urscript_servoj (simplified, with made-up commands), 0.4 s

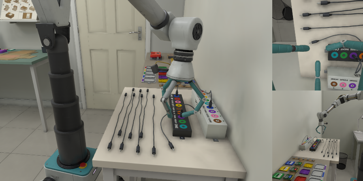R joints 89 33 -124 89 88 -63 -10, 590 -244 88, -5 -12 -99, 38 91 -13, 47, tips 0 -30 167, 26 15 167, -26 15 167. Torso joints 514. Base. Camera 611 -817 426, -24 90 -38, 97 25 0
servoj([1.5526, 0.5843, -2.1662, 1.5537, 1.5283, -1.0981, -0.1807])
rq_move(186)
set_thumb([0.000, -0.030, 0.167])
set_index([0.026, 0.015, 0.167])
set_middle([-0.026, 0.015, 0.167])
set_torso([0.514])
set_base([0.000, 0.000, 0.0000])

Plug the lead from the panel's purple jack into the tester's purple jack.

servoj([1.4823, 0.5575, -2.1925, 1.5308, 1.3647, -1.1273, -0.4319])
set_index([0.027, 0.015, 0.167])
